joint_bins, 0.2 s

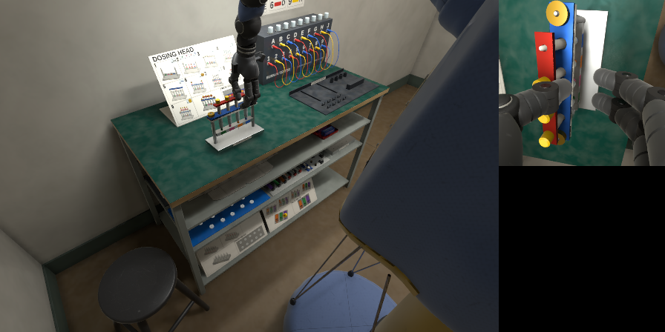R joints 116 21 -115 116 -68 6 7, 693 -15 987, 16 -2 -99, -98 8 -16, 23, tips 0 -23 175, 15 22 178, -15 23 178. Torso joints 670. Base. Camera 26 554 1474, 54 -49 -68, -67 -74 -1

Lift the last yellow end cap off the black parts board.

128 128 128 129 128 128 129 61 128 127 128 128 128 128 128 128 128 128 128 128 128
